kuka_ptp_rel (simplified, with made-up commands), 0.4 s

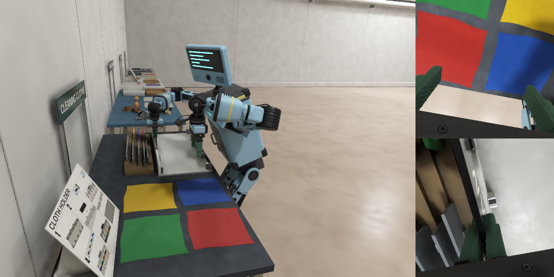R joints 120 50 -104 109 -88 81 -33, 474 -250 119, 0 0 -100, -100 -2 0, 5. L joints 47 110 -8 112 114 -99 18, 329 500 311, 0 0 -100, 0 -100 0, 110. Torso joints 445. Base. Camera 547 1519 743, -24 -91 -34, -97 24 4

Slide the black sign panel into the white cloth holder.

R: PTP_REL {A1 -0.64, A2 -0.13, A3 -0.19, A4 0.00, A5 -0.60, A6 -0.53, A7 0.21}
R: GRIP(0.0)
